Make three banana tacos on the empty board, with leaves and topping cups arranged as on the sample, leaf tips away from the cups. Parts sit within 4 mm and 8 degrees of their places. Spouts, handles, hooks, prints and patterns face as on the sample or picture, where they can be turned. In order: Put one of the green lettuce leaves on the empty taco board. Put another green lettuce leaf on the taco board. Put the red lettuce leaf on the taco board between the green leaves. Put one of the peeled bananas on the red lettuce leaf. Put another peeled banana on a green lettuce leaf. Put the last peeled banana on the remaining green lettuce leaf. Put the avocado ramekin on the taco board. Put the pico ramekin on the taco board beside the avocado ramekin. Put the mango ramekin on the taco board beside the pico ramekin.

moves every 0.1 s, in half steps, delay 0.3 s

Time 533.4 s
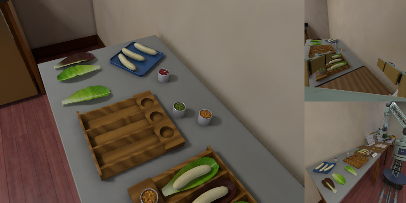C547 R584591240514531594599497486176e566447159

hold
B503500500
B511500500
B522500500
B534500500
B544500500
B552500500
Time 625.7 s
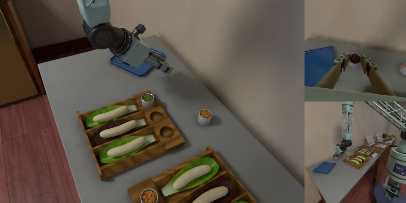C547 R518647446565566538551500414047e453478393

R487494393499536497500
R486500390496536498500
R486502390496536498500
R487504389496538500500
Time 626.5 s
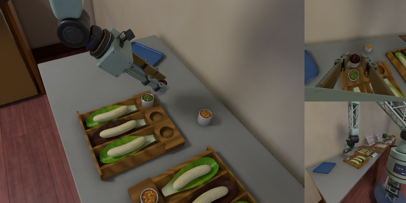C547 R513639406574567509511502401047e445465385

R496540466496516498500
R498530487497510501500
R497514496
hold
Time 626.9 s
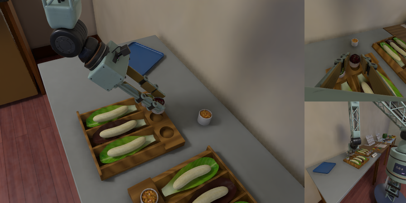C547 R511645390575566495492501400047e445470389

R500502500
hold
hold
R500504500
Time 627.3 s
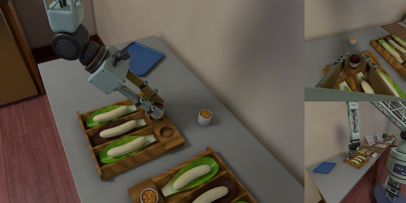C547 R510648389574567492489500401047e446474392

R500510500
R500522500
R499530502
R499528502
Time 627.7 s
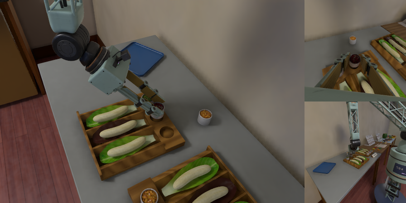C547 R510649389574567492489500401047e446474392

R500522500
R500512500
R500506500
hold
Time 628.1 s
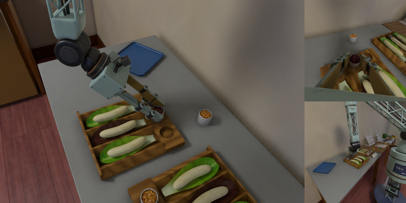C547 R510654389574566492489500401047e448479396

R500502500
hold
hold
R500500500
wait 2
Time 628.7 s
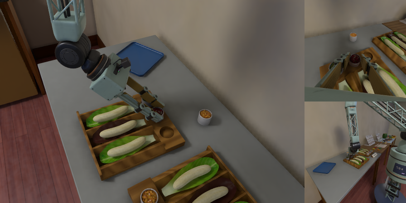C547 R510655389574567492489500401047e448481397

hold
R500500500500500500510
hold
hold
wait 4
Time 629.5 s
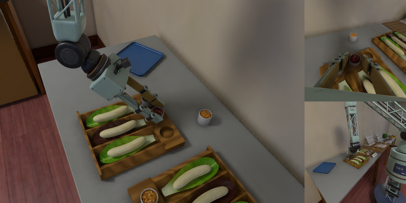C547 R510655389574567492489500401057e448481397

hold
R499500502
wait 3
R501486498501500498500
R504468497503500499500
R517438498505496498500
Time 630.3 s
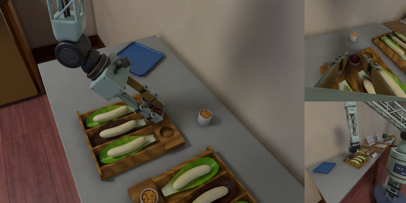C547 R510655389574567492489500401057e448481397

R535420498507490499500
R567434497504480502500
R593462495499470502500
R611490496496466503500
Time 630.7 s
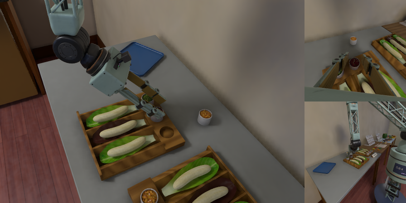C547 R512647389575566495491502400057e447475393

R607502496496466503500
R589508495497472501500
R567516497500480500500
R538514500501488498500
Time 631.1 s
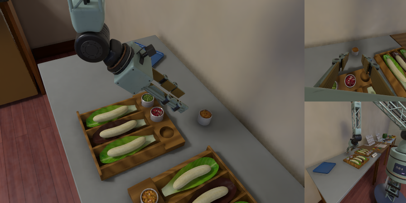C547 R531640388573568509511501401057e461465375

R521510500
hold
R502502501
hold
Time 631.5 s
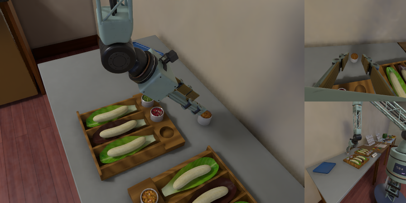C547 R543642388571568517523500403057e475466366

hold
R506506501500500500509
R514514503
R528528508
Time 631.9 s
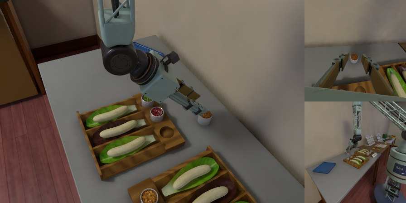C547 R544642388571568517523500403057e477467366

R537540511
R542550511
R537552511
R523544508
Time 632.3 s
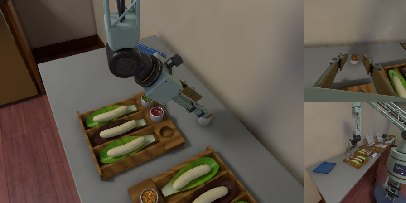C547 R548646389571568517523500403066e479470367

R512536504
R504522500
R503512499
hold
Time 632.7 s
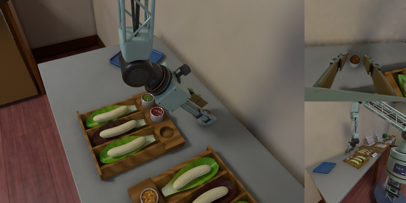C547 R554656391571568516523500403066e487480369

R500502500
hold
hold
R500500500500500500480
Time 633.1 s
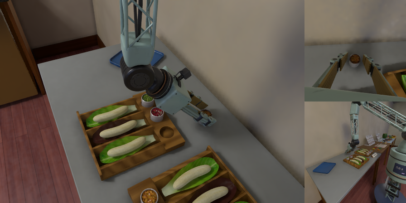C547 R555659391571568517523500403066e489483371

hold
hold
hold
hold
hold
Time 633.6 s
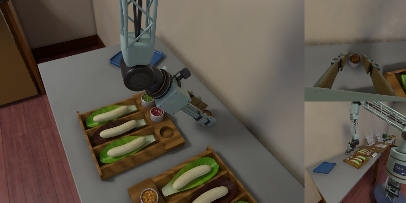C547 R555658391572568517523500403056e489483371

R500498500
R500486500
R498466499
R489434494500504500500
R475410487500510500500
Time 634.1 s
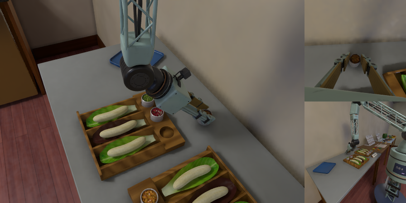C547 R555658391571568517523500403047e489483371

R448418474500520500500
R421444460500530500500
R406474452498534499500
R398492448498536499500
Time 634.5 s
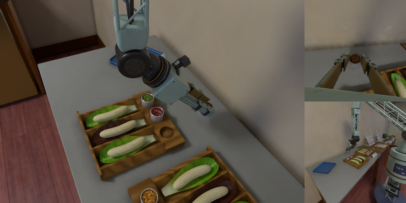C547 R551644389572568514519501402047e482472366

R398510445497536501500
R404524451496536500500
R428536461496530500500
R454542476496522500500
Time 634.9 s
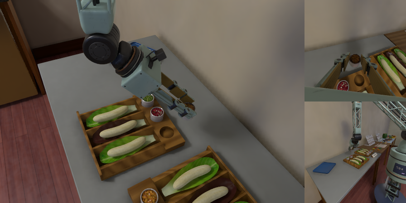C547 R532639379573568499497502400047e466464371

R482536488497514501500
R493524496
R498512499
hold
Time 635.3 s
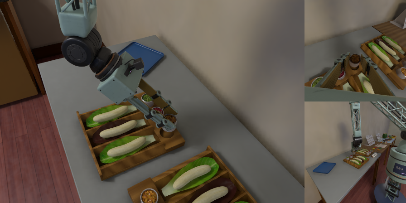C547 R519646372572567485480501402047e457470383

hold
hold
R500504500
R500510500
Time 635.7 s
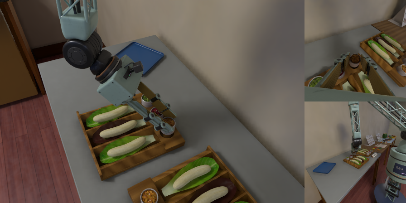C547 R519648372572568484478500402047e458473385

R500520500
R500528500
R498528499
R498522499
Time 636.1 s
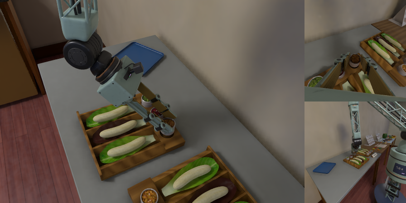C547 R519650372572568484478500402047e458474386

R498512499
R500506500
hold
hold
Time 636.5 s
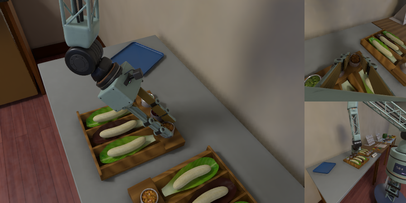C547 R519655372572568484478500402047e460479389

hold
R500502500500500500510
hold
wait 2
R500492500
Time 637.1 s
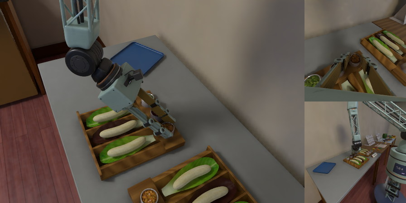C547 R519655372572568484478500402047e460480390

R500480500
R498456499
R496432500
R486414504
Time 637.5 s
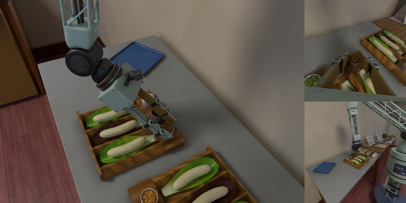C547 R519655372572568484478500402057e460480390

R477410506
R471420507
R474438506
R481460506
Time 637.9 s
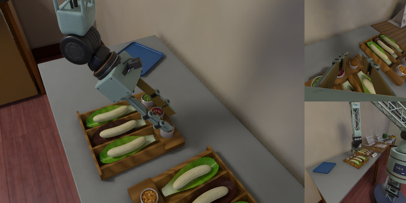C547 R518642372572568484478500402057e455467382

R489478503
R495490502
hold
hold
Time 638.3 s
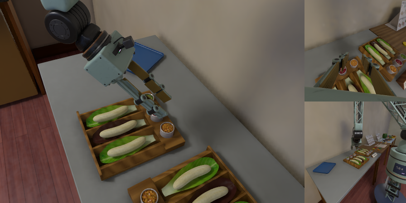C547 R512629374572568484478500402057e445454374

hold
hold
hold
hold
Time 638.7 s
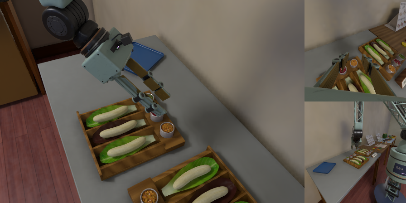C547 R512628374572568484478500402057e443453373

hold
hold
hold
hold
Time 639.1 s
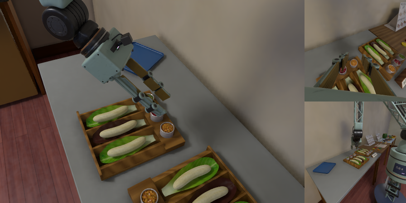C547 R512628374572568484478500402057e443453373

hold
hold
hold
hold
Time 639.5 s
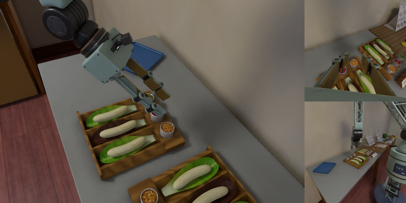C547 R512628374572568484478500402057e444453373

done
